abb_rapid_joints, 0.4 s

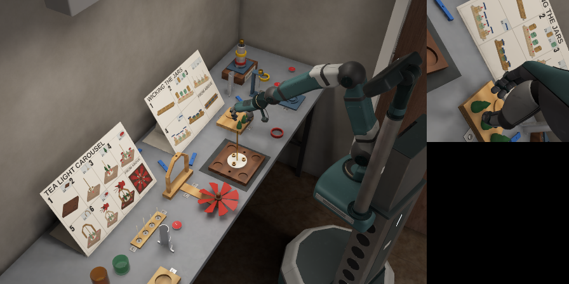R joints -15 16 117 2 -21, 593 145 89, 22 -17 -96, 84 53 10, 37, tips 15 21 124, 23 72 126, 6 73 125. Torso joints 518. Base. Camera -475 1312 1477, 52 -49 -70, -68 -74 1
MoveAbsJ [-15.1,16.0,117.3,1.7,-21.4], vmax, fine, tool0;
g_MoveTo 36.6;
Set_thumb [15.1,21.0,124.3];
Set_index [23.3,72.3,125.9];
Set_middle [6.2,73.0,125.4];
Set_torso [517.9];
Set_base [0.0,0.0,0.0];

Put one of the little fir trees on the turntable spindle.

MoveAbsJ [-14.7,21.3,117.2,-3.4,-21.6], vmax, fine, tool0;
g_MoveTo 36.5;
Set_thumb [15.3,21.2,124.7];
Set_index [23.3,72.4,125.9];
Set_middle [6.1,73.0,125.7];
